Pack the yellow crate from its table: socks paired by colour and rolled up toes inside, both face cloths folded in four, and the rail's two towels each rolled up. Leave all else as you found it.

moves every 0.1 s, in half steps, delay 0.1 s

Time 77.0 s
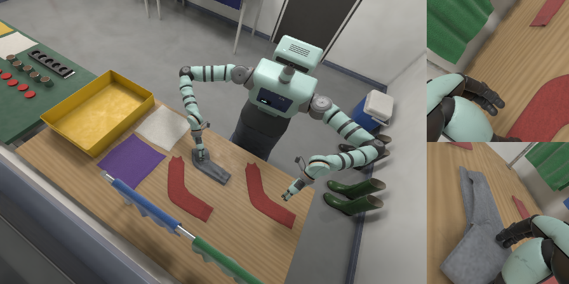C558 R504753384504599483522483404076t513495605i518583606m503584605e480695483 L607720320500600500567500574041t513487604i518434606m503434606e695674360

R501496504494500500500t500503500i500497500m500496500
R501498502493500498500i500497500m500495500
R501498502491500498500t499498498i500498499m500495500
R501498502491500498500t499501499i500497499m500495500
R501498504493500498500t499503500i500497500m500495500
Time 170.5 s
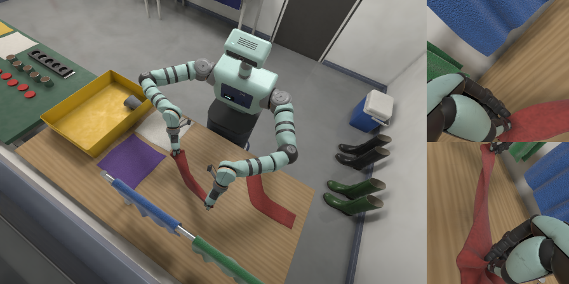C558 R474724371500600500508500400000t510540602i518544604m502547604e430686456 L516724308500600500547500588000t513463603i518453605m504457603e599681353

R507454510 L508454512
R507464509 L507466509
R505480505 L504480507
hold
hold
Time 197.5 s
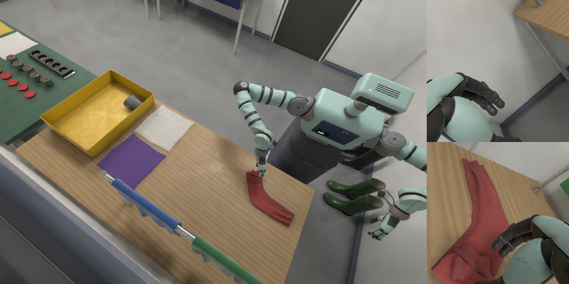C558 R582739358500600502504502400042t513512604i518566605m503567605e556677449 L694715283499600500546500589041t513487604i518434605m503434605e779666318

R497508547494502500500t500504500i500496500m500496500
R499510540492502500500t500505500i500496500m500497500
R498512530492502500500t501513497i500491498m500494499
R500514521491500498500t500501500i500498500m500496500
R501520512491500498500t500506499i500496499m500497499
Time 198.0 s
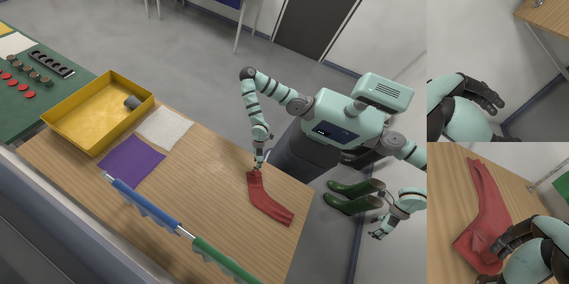C558 R581742368500600494502494400022t514524603i518557604m503561605e560665456 L694715283499600501546500589041t513487604i518434605m503434605e779666318

R501526504492500500500t500507498i500495499m500496499
R501526498492500500500t500505499i500496499m500498499
R500524494489500499500t500495501i500503501m500502501
R502514491489500499500t499488502i500509501m500505501
R503504489490500501500t499490502i500507501m500503501
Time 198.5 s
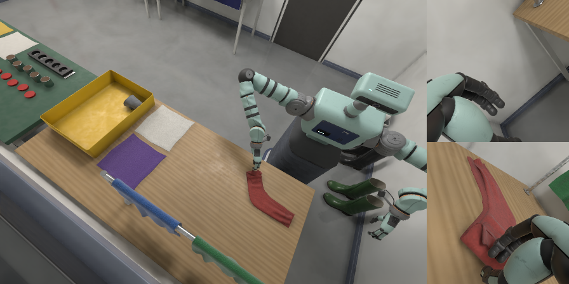C558 R581749367501599485503485401019t513526603i518556604m503559605e559672456 L694715283500600500546500589041t513487604i518434605m503434605e779666318

R502498485488502501500t499490501i500508501m500506501
R501498483488502501500t500496500i500503500m500502500
R500500484489500499500t500493500i500507500m500506500
R501498483489500499500t500498500i500501500m500501500
R501498483492500500500t500493500i500506500m500506500
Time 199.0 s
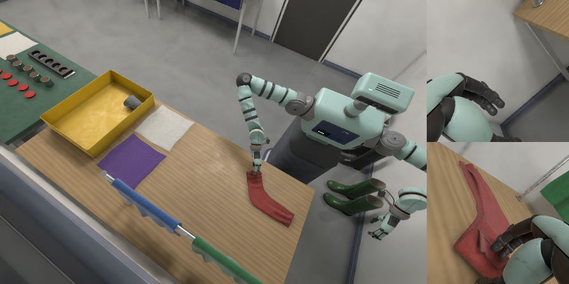C558 R581750362501597476502476403037t512515604i518564605m503564605e558677456 L694715283500600500546500589041t513487604i518434605m503434605e779666318

R502500485494500502500t500498500i500501500m500502500
R503500487t500494500i500506500m500506500
R501502487502500499500t500498500i500502500m500502500
R501502487504500501500t500495500i500505500m500505500
R501504489504500501500t501498500i500502500m500502500
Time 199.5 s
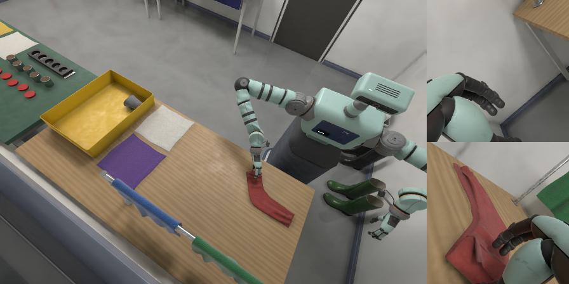C558 R582751357501596473502473404050t512508604i518571605m503571605e556684454 L694715283500600500546500589041t513487604i518434605m503434605e779666318

R502504491504500499500t501496500i500504500m500504500
R502504493504500499500t500498500i500502500m500502500
R503502495t500497500i500503500m500503500
R501502498502500501500
hold
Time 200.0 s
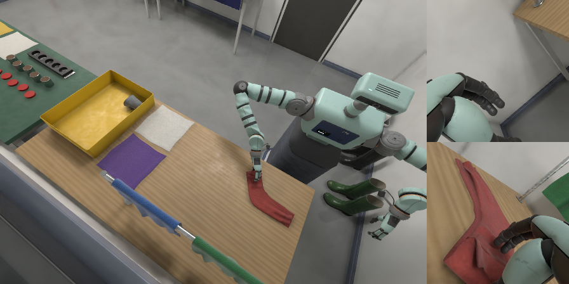C558 R582752355501597476502476403058t513504604i518575605m503575605e555687451 L694715283500600500546500589041t513487604i518434605m503434605e779666318

hold
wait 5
R501498504t500502500i500499500
R502500506t500508500i500495500m501498500
R502500506t500503500i500497500
R501500504t500505500i500495500m500495500
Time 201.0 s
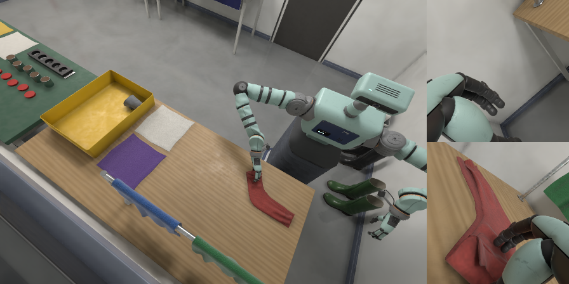C558 R582753355501597477502477403053t513508604i518572605m504574605e555687451 L694715283500600500546500589041t513487604i518434605m503434605e779666318

R501500504t500504500i500495500m500495500
Ri500495500m500495500
R499500504496498499500t500505500i500495500m500495500
R499498504492498500500t500504500i500495500m500495500
R502500506490500501500t500504500i500495500m500495500
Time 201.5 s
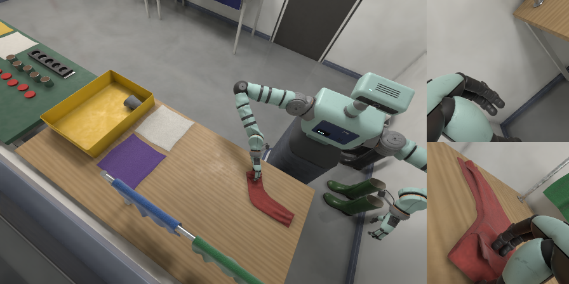C558 R581753356501597474503474403041t513513604i518565605m504567605e556687453 L694715283499600500546500589041t513487604i518434605m503434605e779666318

R502500506487500499500t500504500i500495500m500495500
R501500504487500499500t500504500i500495500m500495500
R501502504490500501500t500504500i500495500m500495500
R501502504490500501500t500504500i500496500m500495500
R501502502489500499500t500503500i500495500m500495500
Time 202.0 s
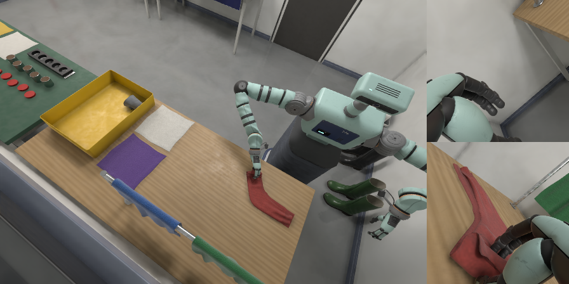C558 R582753356501594465503465406027t513519604i518558605m504560605e557691457 L694715283499600500546500589041t513487604i518434605m503434605e779666318

R501502502487502499500t500503500m500495500
R501502504487502499500t500503500i500495500m500495500
R501502504489500499500t500503501i500497500m500496500
R501500502490500501500t500502501i500496500m500495500
R501500502488500501500t500503501i500497500
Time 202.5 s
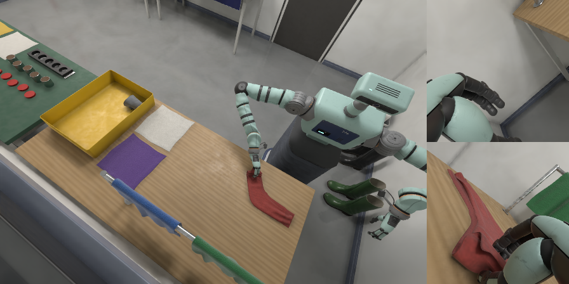C558 R582753357502590457503457410016t513524604i518553605m504553606e560696462 L694715283499600500546500589041t513487604i518434605m503434605e779666318

R501500502490500501500t500504500
R501500502498500499500t500506499i500495499m500497499
R502496499504500499500t501511496i499491497m500495498
R503494497511500501500t500501500i500501500m500500499
R502492499515500502500i500502500m500501500
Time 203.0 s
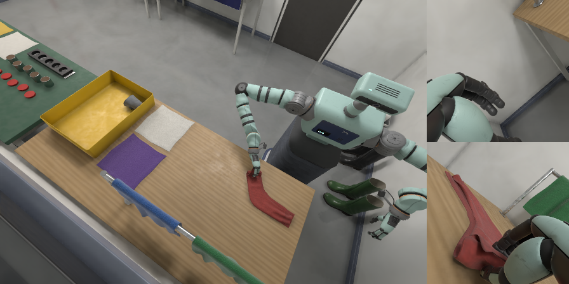C558 R582753356501590456503456410006t513530604i517548605m504549605e560698462 L694715283500600500546500589041t513487604i518434605m503434605e779666318

R502490499521500500500t499499501i500503501m500502501
R501488498527500501500
R499486496534500501500i501500500
R499486496535500500500i500499500
R500486494537500500500m500499500
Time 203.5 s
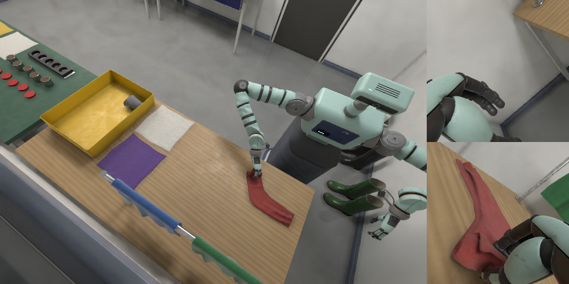C558 R581752356500598481503481402010t512528605i518551605m504551606e555683450 L694715283500600500546500589041t513487604i518434605m503434605e779666318

R502486493537500500500
R504486493537500500500
R504486491537500500500
R503488489537500500500
R503490489537500500500
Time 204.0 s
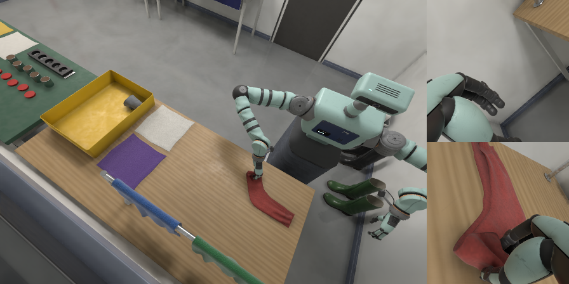C558 R581749355499599513503513401009t512528605i517550606m504550606e553683440 L694715283500600500546500589041t513487604i518434605m503434605e779666318

R503492489535500500500
R502494491535500500500
R502496491538500502500
R501498489536500502500
R501498489536500502500
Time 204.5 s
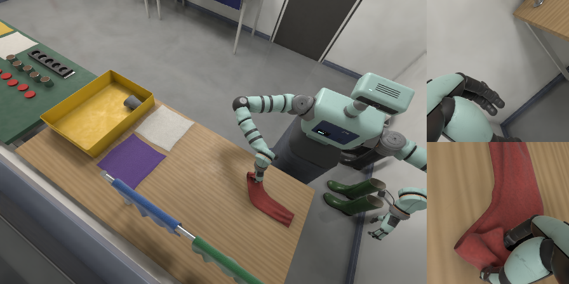C558 R582748352499587549503549413009t512528605i517550606m504550606e553686419 L694715283500600500546500589041t513487604i518434605m503434605e779666318

R502500491536500502500t501500500
R501500489535498500500
R501500489535498500500
R501500489536500502500
R501500489536500502500
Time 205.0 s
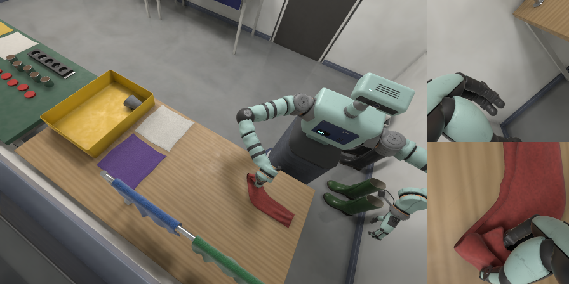C558 R582748350497565576503576435009t513528605i517550606m504550606e558686400 L694715283500600500546500589041t513487604i518434605m503434605e779666318

R502500491536498502500
R502500491534498503500
R502500491532500501500
R502502491529500500500
R500500494523498502500
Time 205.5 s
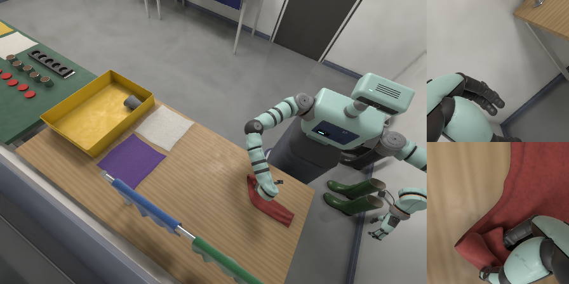C558 R582748347497537593502593463009t513528605i517550606m504550606e568687384 L694715283500600500546500589041t513487604i518434605m503434605e779666318

R501498498517498501500
R502498499
hold
hold
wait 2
R500500500496500501500
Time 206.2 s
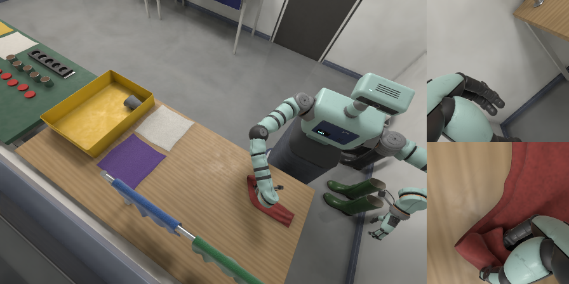C558 R582748347495530595502595470009t513528605i517550606m504550606e571687380 L694715283499600500546500589041t513487604i518434605m503434605e779666318

R499502498490500501500
R499502498485500498500
R499502498483500499500
R499502498481500499500
R500502500479500500500t500499500i500501500m500502500
